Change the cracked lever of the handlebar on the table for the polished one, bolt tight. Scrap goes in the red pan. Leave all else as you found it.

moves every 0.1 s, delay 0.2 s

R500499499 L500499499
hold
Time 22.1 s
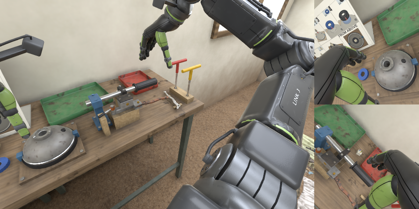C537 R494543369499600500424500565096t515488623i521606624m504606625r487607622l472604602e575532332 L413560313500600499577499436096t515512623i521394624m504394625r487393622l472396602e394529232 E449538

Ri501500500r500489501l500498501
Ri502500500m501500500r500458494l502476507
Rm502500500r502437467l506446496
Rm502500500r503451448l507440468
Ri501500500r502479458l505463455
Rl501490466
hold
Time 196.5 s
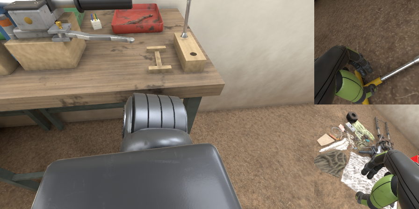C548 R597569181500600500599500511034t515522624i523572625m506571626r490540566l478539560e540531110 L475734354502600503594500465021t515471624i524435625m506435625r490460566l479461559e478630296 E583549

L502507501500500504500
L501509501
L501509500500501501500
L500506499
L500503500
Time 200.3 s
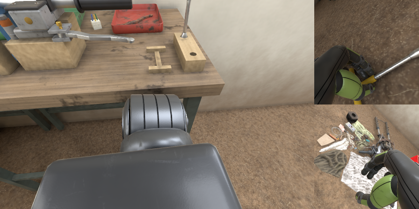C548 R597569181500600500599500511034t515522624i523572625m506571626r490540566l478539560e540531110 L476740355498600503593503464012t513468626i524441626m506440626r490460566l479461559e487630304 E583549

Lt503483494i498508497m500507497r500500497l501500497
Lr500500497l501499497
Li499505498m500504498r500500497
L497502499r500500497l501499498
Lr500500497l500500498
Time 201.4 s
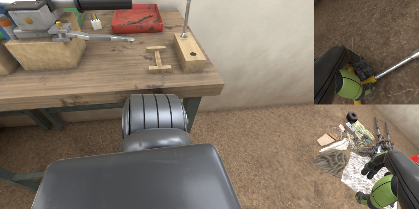C548 R597569181500600500599500511034t515522624i523572625m506571626r490540566l478539560e540531110 L476740355498600503593502464009t513467625i523443625m506443624r490459558l479460553e487630304 E583549

L497502499500500501500r500499499l500499499
L496501499499500499500
L496501500498500497500
L496501500498500496500
L498501500498500495500
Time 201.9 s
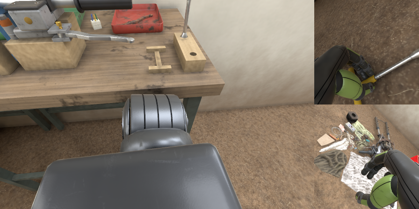C548 R597569181500600500599500511034t515522624i523572625m506571626r490540566l478539560e540531110 L476740354501600501593499464008t514466625i523443625m506443624r490458556l478458551e485630304 E583549

L498501500
L499502500
hold
hold
hold
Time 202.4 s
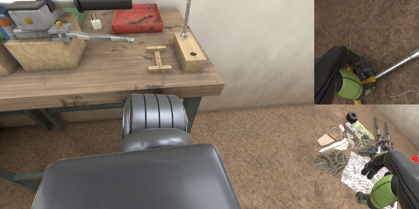C548 R597569181500600500599500511034t515522624i523572625m506571626r490540566l478539560e540531110 L475740354506600500593495464008t514466625i523443625m506443624r490458556l478458551e483629303 E583549

L500500500
hold
L499499500
L499498500
L499498500t502483495r499499500
L500497500
L500496500
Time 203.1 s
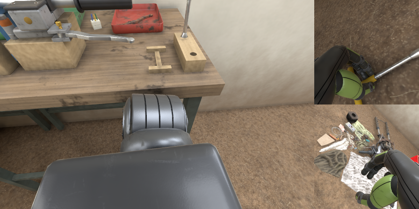C548 R597569181500600500599500511034t515522624i523572625m506571626r490540566l478539560e540531110 L475740354506600499593495464008t514465625i524442625m507442624r490458556l478458551e483630302 E583549

L500495499t501489496
L499495500t500497498i500503499m499502499r500500501l501501501
L499497500t501500500m500501500r500501502l501501502
L500498500t501500500i500501500r500501503l501501503
Lt501497499m500501500
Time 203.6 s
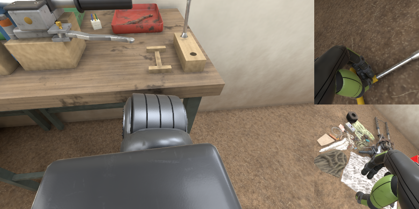C548 R597569181500600500599500511034t515522624i523572625m506571626r490540566l478539560e540531110 L475738354506600499593495464000t515457622i523446624m506445623r490457557l478459551e480630300 E583549

Lt500501502i500501502m500502502r500502508l500502507
Lt500502502
Lt500501502i500503501m500503501
L500498500t501500500i500501499m500501499
L501495500501501501500t501495498i499503498m500503498r500500498l501499499
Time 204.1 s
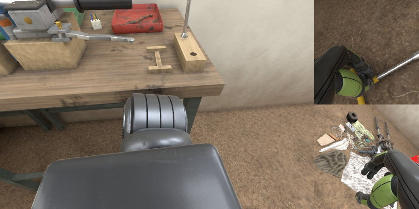C548 R597569181500600500599500511034t515522624i523572625m506571626r490540566l478539560e540531110 L475737354505600499593495464000t515459624i523447626m506446626r490460566l478461559e480630299 E583549

L501492500502501502500t501492497i499505498m500505498r500500497l501500497
L501491500502501502500l501500497
L501493500502501502500t500497500i500503500m500502500r500500497l500500497
hold
L500499500t500497499r500499498l500499499
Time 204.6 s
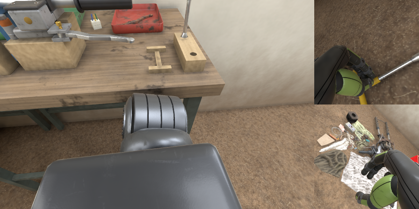C548 R597569181500600500599500511034t515522624i523572625m506571626r490540566l478539560e540531110 L476734354503600502593498463000t515457624i523449625m506449625r490460563l479461557e478630296 E583549

Lt500496499i499503499l500499499
Lr500499499
Li499502499
Lt500505501i501491502m499506495
Lt499523503i501476504m498513480r500500501l501500501
Lt499535503i497461502m499512464r500500502
Lt501539499i493460497m500503461r500501505l500500502
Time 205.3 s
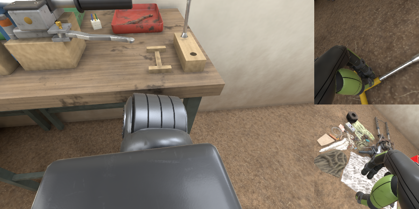C548 R597569181500600500599500511034t515522624i523572625m506571626r490540566l478539560e540531110 L476734354503600502593498463000t515461625i524444627m506452622r490459561l478460555e478630296 E583549

Lt501531496m501497474l500500503
Lt500521495i494484495m501497489r500500502l500500502
Lt500511497i497492497m501498496r500500501l500500502
Lm501498497l500501501
Lt500488501i499508500l500501501
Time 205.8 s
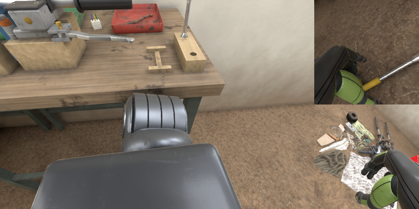C548 R597569181500600500599500511034t515522624i523572625m506571626r490540566l478539560e540531110 L476734354503600502593498463067t515511623i516398625m506458577r490460565l478460558e478630296 E583549

Lt500484500i500512501m500499499
Lt500485496i500512498
Lt500489490i500511489
Lt500489484i500512482
Lt501490487i501510486
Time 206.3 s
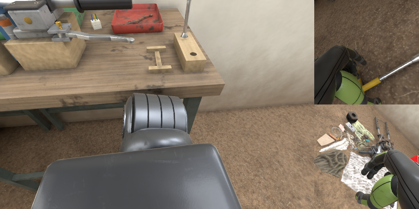C548 R597569181500600500599500511034t515522624i523572625m506571626r490540566l478539560e540531110 L476734354503600502593498463045t516494621i515412624m506456574r490460566l478461559e478630296 E583549

Lt501487492i501510493
Li501510499
Lt501496499i501505499
Li501505500
Lt500501500
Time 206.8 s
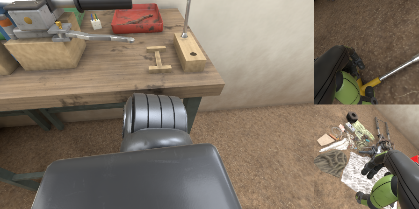C548 R597569181500600500599500511034t515522624i523572625m506571626r490540566l478539560e540531110 L476734354503600502593498463018t517477606i517431608m506456574r490460566l478461559e478630296 E583549

Lt499500500
Lt500496500
Lt500499500i500501500
Lt500497499i500503498m500500499r500500499l501500499
Lt500500499i500500499m500500499r500500501l501500500
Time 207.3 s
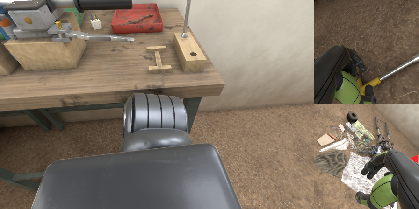C548 R597569181500600500599500511034t515522624i523572625m506571626r490540566l478539560e540531110 L476734354503600502593498463014t517475606i518435607m506456574r490460566l478461559e478630296 E583549

Lt500497499i500502499r500500499
Lt501499501i500498501m500500501r500500501l500500501
hold
Lt500500501
hold
L500501500
L500504500
L500508500
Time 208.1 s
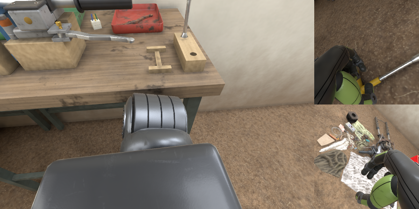C548 R597569181500600500599500511034t515522624i523572625m506571626r490540566l478539560e540531110 L475734354503600502593498463013t517473607i518433608m506457575r490460567l479461560e478630296 E583549

L500512499501501500500
L500514499
L500514500501500500500
L501512500
L500509499
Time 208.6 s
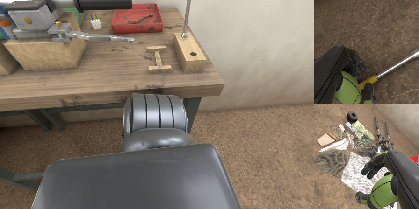C548 R597569181500600500599500511034t515522624i523572625m506571626r490540566l478539560e540531110 L475740354503600504592499462013t517473607i518433608m506457575r490460567l479461560e484630302 E583549

L500505500
L500502501
hold
hold
hold
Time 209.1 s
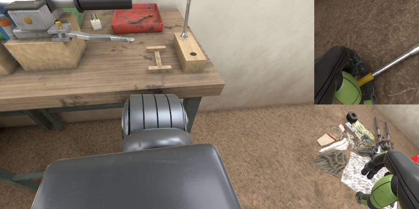C548 R597569181500600500599500511034t515522624i523572625m506571626r490540566l478539560e540531110 L475743354503600504592499462013t517473607i518433608m506457575r490460567l479461560e488629306 E583549

L500501500
L500502499
L500503500
L500503499
L501503500
Le522493523
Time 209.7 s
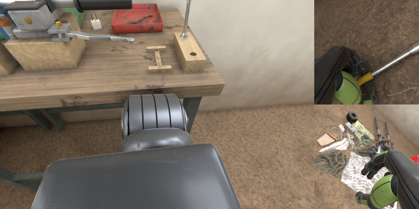C548 R597569181500600500599500511034t515522624i523572625m506571626r490540566l478539560e540531110 L475744354503600504592499462013t517473607i518433608m506457575r490460567l479461560e491628310 E583549

Le500500500
Le490504490
Li499500501e494502494
L499500499e500499500
hold
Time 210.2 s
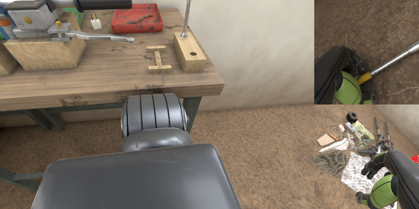C548 R597568181500600500599500511034t515522624i523572625m506571626r490540566l478539560e540531110 L475745354503600504592499462013t517473606i518434607m506457575r490460567l479461560e493628312 E583549

hold
Lt500499500i499500501
Lt500495500i500504501
hold
Li500505500
Lt500498500i500505500
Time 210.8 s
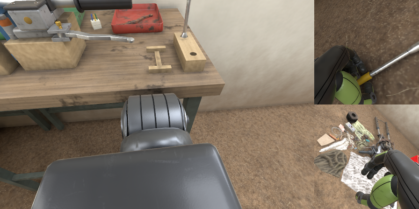C548 R597568181500600500599500511034t515522624i523572625m506571626r490540566l478539560e540531110 L475745355502600504592499462008t517469607i518436608m506457575r490460567l479461560e493628312 E583549

Lt500503500i500505500
Li500505500
L501500498i501505500
Li500505500
Li500503500
Lt500497499i500501499m500500499r500500499l500500499
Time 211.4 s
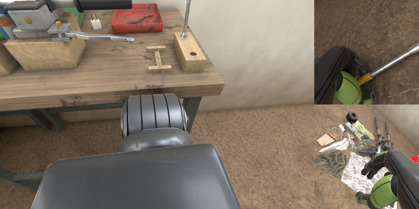C548 R597568181500600500599500511034t515522624i523572625m506571626r490540566l478539560e540531110 L475745354502600504593499462007t517471607i518442608m506457575r490460567l479461560e492628311 E583549

Lt501495498i501503498m500500497r500500497l500500497
Lm500500497l501500497
Lt501497499i501504498m500500497r500500497
Lt500498499m500500497r500500497l501499498
L500500500m500500497r500500497l500500498
Lm500500497r500500497l500500498
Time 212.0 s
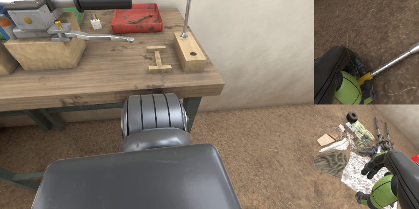C548 R597568181500600500599500511034t515522624i523572625m506571626r490540566l478539560e540531110 L475745354503600504593499462002t518467606i519443607m506456570r490460563l479460556e492628311 E583549

Li500504499m500500497r500500497l500500498
hold
L500500500m500500497r500499498l500499498
hold
hold
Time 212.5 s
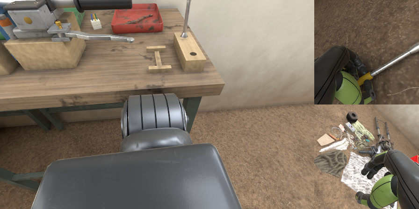C548 R597568181500600500599500511034t515522624i523572625m506571626r490540566l478539560e540531110 L475745354503600504593499462002t518467606i519443607m507456566r490460559l479460553e492628311 E583549

Lt500498499m500499500r499498499l500499500
L500500500
hold
hold
L500499500
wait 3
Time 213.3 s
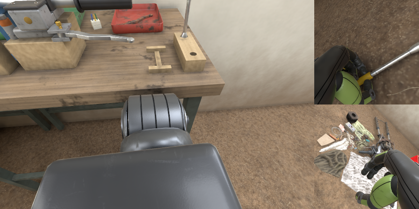C548 R597568181500600500599500511034t515522624i523572625m506571626r490540566l478539560e540531110 L475745354503600504593499462002t518467606i518443608m507455565r490458557l478459552e492628310 E583549

L500498500
L499496500
L499493500
L500490501
L499490500t499499499i501505497
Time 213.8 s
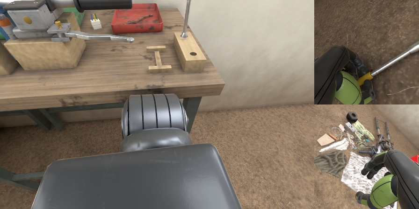C548 R597568181500600500599500511034t515522624i523572625m506571626r490540566l478539560e540531110 L475744354503600504593499462003t518467606i518443608m507455565r490458557l478458552e488629306 E583549

L499490500
L500493500
hold
hold
hold
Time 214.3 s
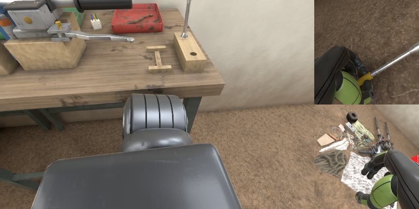C548 R597568181500600500599500511034t515522624i523572625m506571626r490540566l478539560e540531110 L475739354503600504593499462003t517467606i518443608m507455565r490458557l478458552e482630300 E583549

hold
hold
L500498501t500497498i501506497
L500496501t500495497i501508496m500500499l500500499
L499495500r500499499
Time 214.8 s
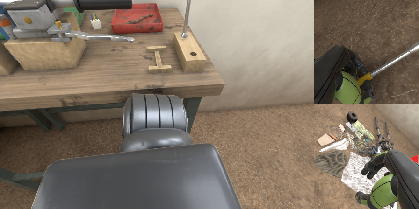C548 R597568181500600500599500511034t515522624i523572625m506571626r490540566l478539560e540531110 L475740354503600504593499462003t517467606i518443608m507455565r490458557l478458552e482630300 E583549

L499495499t501494497i502509496m500500499
hold
hold
hold
L501499501
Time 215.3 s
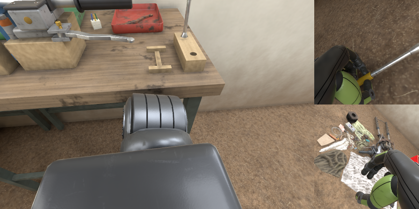C548 R597568181500600500599500511034t515522624i523572625m506571626r490540566l478539560e540531110 L475738354503600504593499462002t517466606i519444608m507455564r490457557l478458551e481630299 E583549

hold
L501499501
L501499501
hold
hold
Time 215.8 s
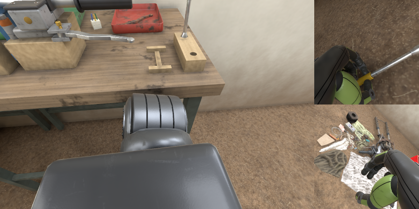C548 R597568181500600500599500511034t515522624i523572625m506571626r490540566l478539560e540531110 L475738354503600504593499462002t517466607i520444609m507455564r490457557l478458551e481630299 E583549

L501494502
L501486503
L501475505
L501465507
L502460509501500500500
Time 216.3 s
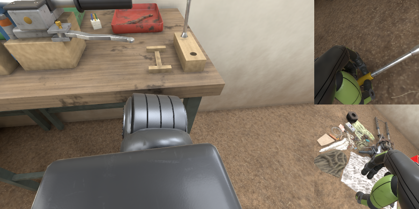C548 R597568181500600500599500511034t515522624i523572625m506571626r490540566l478539560e540531110 L476734355503600504593499462002t517466607i520444609m507455564r490457557l478458551e477629295 E583549

L500460509
L497462510
L495462511
L493462511
L490462512e482493501
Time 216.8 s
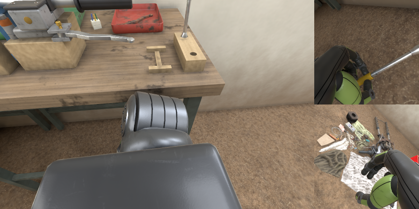C548 R597568181500600500599500511034t515522624i523572625m506571626r490540566l478539560e540531110 L476713360503600505593499462002t517466607i520444609m507455564r490457557l478458551e468627288 E583549

L489463513
L488463513
L488463512
L487463513
L487464513
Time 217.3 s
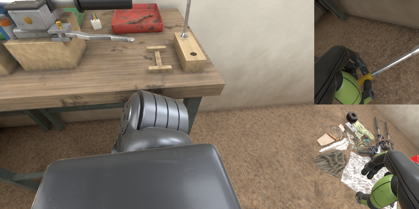C548 R597568181500600500599500511034t515522624i523572625m506571626r490540566l478539560e540531110 L470693366503600505593499462002t517466607i520444609m507455564r490457557l478458551e459624289 E583549

L487464513e485492509
L488467512e486492510
L490472510e489493509
L492479507
L495486505
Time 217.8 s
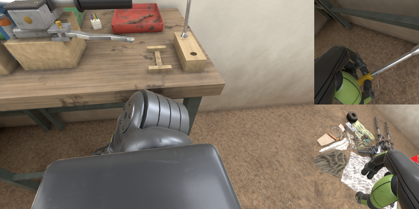C548 R597568181500600500599500511034t515522624i523572625m506571626r490540566l478539560e540531110 L463675373503600505593499462002t517466607i520444609m507455564r490457557l478458551e452620293 E583549

hold
L500497501
hold
hold
hold
L500499500
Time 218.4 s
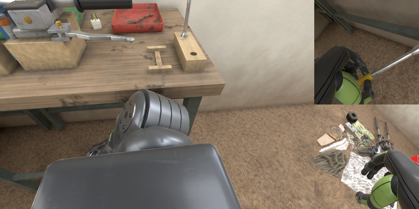C548 R597568181500600500599500511034t515522624i523572625m506571626r490540566l478539560e540531110 L462670375503600505593499462002t517466607i520444609m507455564r490457557l478458551e451619294 E583549

L499499499
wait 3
B499498502
B496492508
B493483518
B489473528
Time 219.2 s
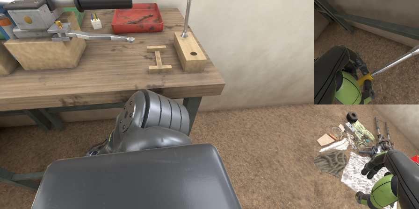C548 R597568181500600500599500511034t515522624i523572625m506571626r490540566l478539560e540531109 L461670374503600504593499462002t517466607i520444609m507455564r490457557l478458551e450619292 E583549

B486464536
B483457544
B481451551
B479445556
Lt502494497m500499499r500500499 B477440560
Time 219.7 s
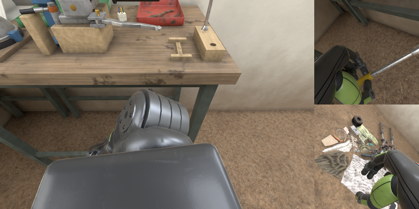C548 R597568181500600500599500511034t515522624i523572625m506571626r490540566l478539560e540531109 L461670374503600504593499462002t517466607i520444609m507455564r490457557l478458551e451619293 E583549

B476437564
B476435567
B476435567
B476436565
B477438563
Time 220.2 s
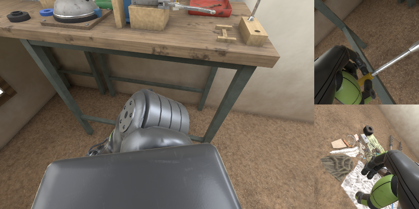C548 R598568181500600500599500511034t515522624i523572625m506571626r490540566l478539560e542531107 L461670375503600504593499462002t519467607i520444609m507454563r490457556l478458551e449619289 E583549

B478443558
B480447554
B482454547
B485461540
B488469531
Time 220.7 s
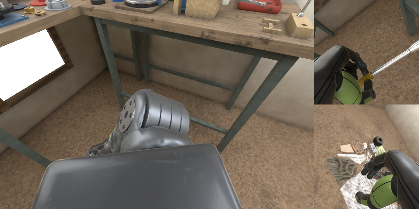C548 R598568181500600500599500511034t515522624i523572625m506571626r490540566l478539560e542531108 L462670375503600505593499462002t519467607i520444609m507454563r490457556l478458551e450619291 E583549

B491478523
B494487514
hold
hold
hold
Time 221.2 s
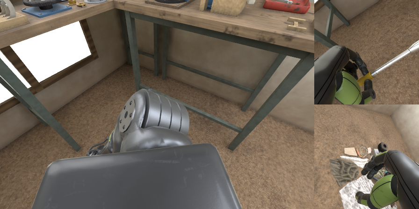C548 R598568181500600500599500511034t515522624i523572625m506571626r490540566l478539560e540531110 L461670375503600505593499462002t519467607i520444609m507454563r490457556l478458551e451619294 E583549

hold
hold
L508501501499502499500
L517503502499505498500
L528504502499509498500
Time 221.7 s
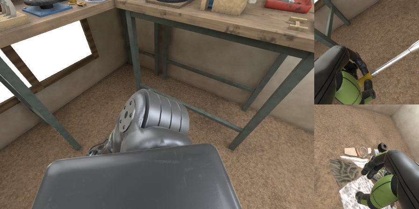C548 R597568181500600500599500511034t515522624i523572625m506571626r490540566l478539560e540531110 L461670375503600504592499462002t519467607i520444609m507454563r490457556l478458551e451619294 E583549

L538504501499512497500
L551505500498516496500e510505508
L560504499498518495500e508503512
L569501498499521494500e501497523
L574499495499523493500e503497526
